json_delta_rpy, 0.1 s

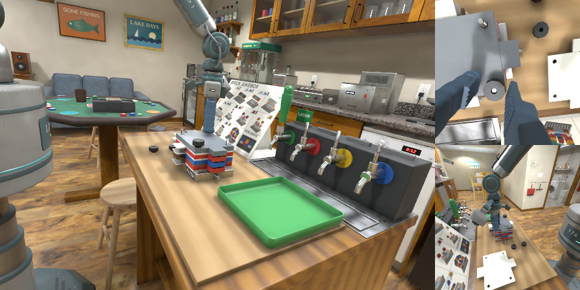R 614 -191 118, 0 -1 -100, 48 88 -1, 41. Camera 228 -828 295, 53 79 -30, 84 -53 10

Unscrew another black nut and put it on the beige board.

{"arm": {"position": {"x": 2.3, "y": -3.8, "z": 0.0}, "rotation": {"roll": 0.0, "pitch": -0.1, "yaw": -12.9}}}
